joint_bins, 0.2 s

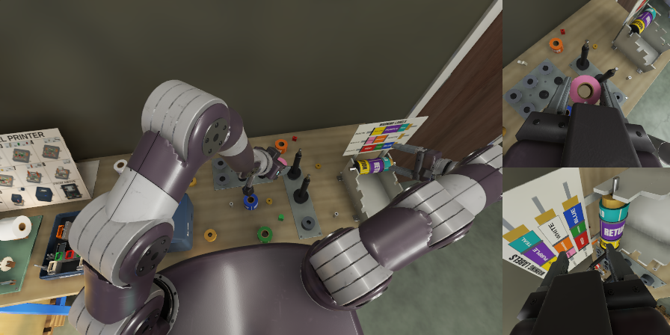R joints 71 72 4 64 -117 -72 146, 397 -583 215, 75 42 -51, -56 -1 -83, 71. L joints -42 34 18 109 -23 -23 11, 412 -169 258, 38 -54 -75, -82 -57 0, 54. Torso joints 894. Base. Camera 10 -15 906, 53 -9 -85, -16 -99 0

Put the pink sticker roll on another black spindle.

128 128 128 128 128 128 128 191 118 149 112 109 79 136 163 133 128 128 128 128
